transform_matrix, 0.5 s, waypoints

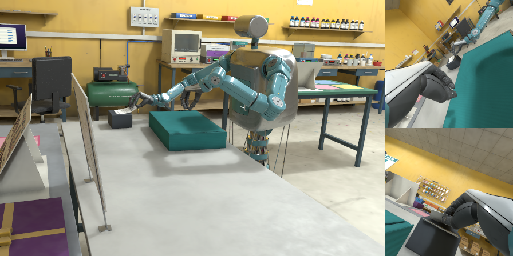R 713 -154 102, 75 40 -52, 57 -1 82, 0, tips 15 42 124, 21 51 126, 5 54 125. L 539 238 183, 15 -21 -97, -55 79 -26, 4, tips 15 -37 125, 21 -56 125, 4 -57 125. Base. Camera 1167 1865 568, -36 -89 -27, -93 36 5
right matrix: -0.326 0.575 0.751 0.713 0.915 -0.007 0.403 -0.154 0.237 0.818 -0.523 0.102; gripper: 0.000; thumb: 0.015 0.042 0.124; index: 0.021 0.051 0.126; middle: 0.005 0.054 0.125
left matrix: -0.822 -0.550 0.149 0.539 -0.570 0.794 -0.214 0.238 -0.001 -0.261 -0.965 0.183; gripper: 0.004; thumb: 0.015 -0.037 0.125; index: 0.021 -0.056 0.125; middle: 0.004 -0.057 0.125
base: 0.000 0.000 0.000

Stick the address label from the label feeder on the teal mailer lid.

right matrix: -0.327 0.574 0.751 0.715 0.915 -0.007 0.404 -0.155 0.237 0.819 -0.522 0.109; thumb: 0.017 0.059 0.117; index: 0.020 0.039 0.120; middle: 0.005 0.050 0.122
left matrix: -0.822 -0.549 0.151 0.540 -0.570 0.793 -0.216 0.238 -0.001 -0.263 -0.965 0.183; gripper: 0.005; index: 0.021 -0.057 0.125; middle: 0.004 -0.057 0.126
